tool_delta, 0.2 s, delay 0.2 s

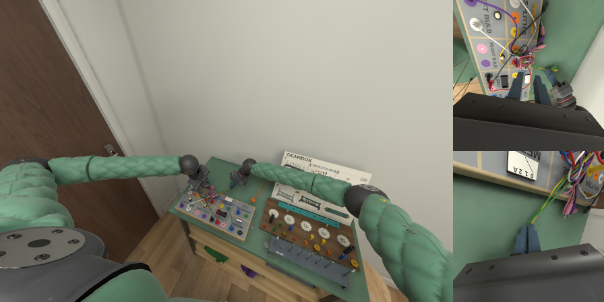R 32 797 614, -50 87 -4, -87 -50 2, 3. L -110 651 515, 25 94 24, 51 -33 80, 23. Camera 827, 0 63 78, 100 0 0

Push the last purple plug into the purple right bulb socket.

R500500500500500500497 L547548537512522560500
